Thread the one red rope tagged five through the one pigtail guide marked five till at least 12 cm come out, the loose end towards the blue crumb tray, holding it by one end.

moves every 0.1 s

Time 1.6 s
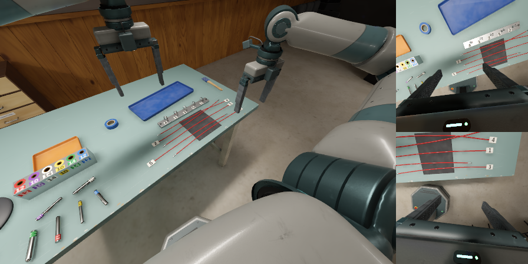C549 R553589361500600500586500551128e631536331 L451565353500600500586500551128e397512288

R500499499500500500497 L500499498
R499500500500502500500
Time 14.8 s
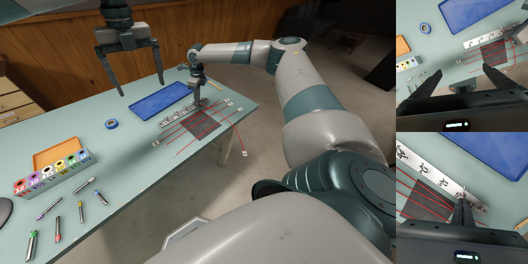C550 R497624408500600500534500594003e571544367 L452565352500600500586500551128e398511288

hold
hold
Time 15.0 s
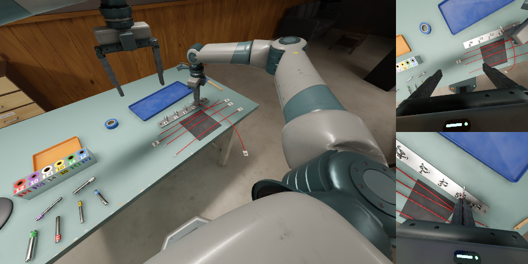C550 R497624408500600500534500594003e571544367 L452565352500600500586500551128e398511288

R499499498500500500537
hold
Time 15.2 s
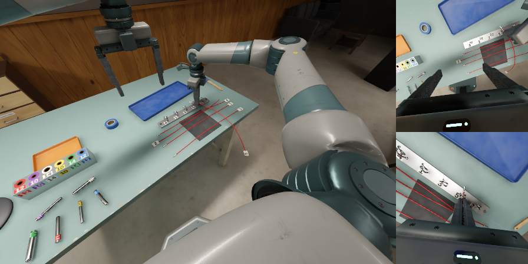C550 R497624408500600500534500594003e571544367 L452565352500600500586500551128e398511288

R500499498
hold
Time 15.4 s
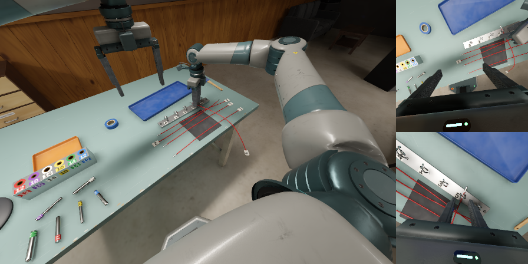C550 R497624408500600500534500594040e571544367 L452565352500600500586500551128e398511288

hold
R498499500500501501500
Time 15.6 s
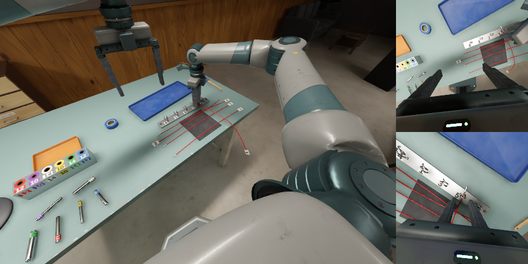C550 R497624408500600500534500594040e571544367 L452565352500600500586500551128e398511288

R496499501501503503500
R492499503502506506500
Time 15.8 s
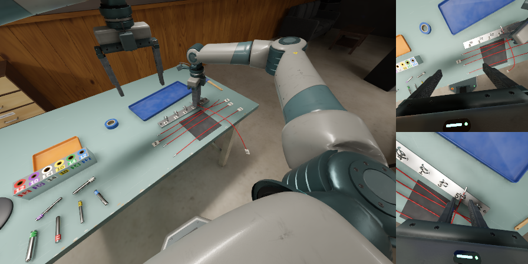C550 R496624408499600500535500594040e571544367 L452565352500600500586500551128e398511288

R489500505504508508500
R485500507505510510500
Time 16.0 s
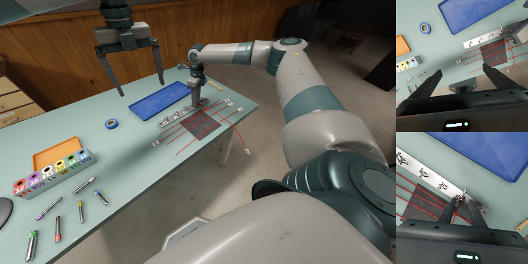C550 R495625409495600502539500592040e572545367 L452565352500600500586500551128e398511288

R483501508506511511500
R483501508506512511500e508504498
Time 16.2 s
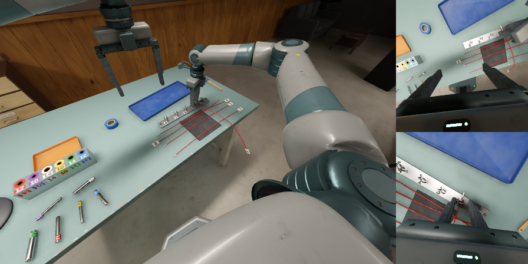C550 R492625411490599505544500590040e573546367 L452565352500600500586500551128e398511288

R483500508506511511500
R486499507506510509500
